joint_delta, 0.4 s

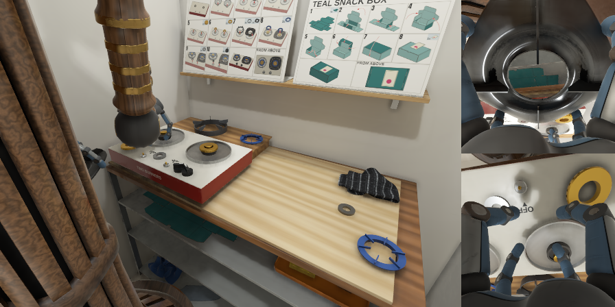R joints -67 7 43 103 -5 -108 12, 512 -15 954, 0 0 -100, 98 19 0, 93, tips 0 -57 178, 56 0 179, 0 56 179, -56 0 179. L joints -5 -49 -6 138 0 -81 -71, 220 166 944, 14 -10 -98, -17 98 -12, 195, tips 0 126 167, 127 0 167, 0 -127 167, -127 0 167. Torso joints 616. Base. Camera -374 -473 1362, 88 11 -47, 12 -99 -1

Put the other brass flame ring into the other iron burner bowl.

R479577472406451537646501t500501500i500500500m499500500r500500500 L500500500501500500500500t494458511i433499513m501566513r563500512 B500500500
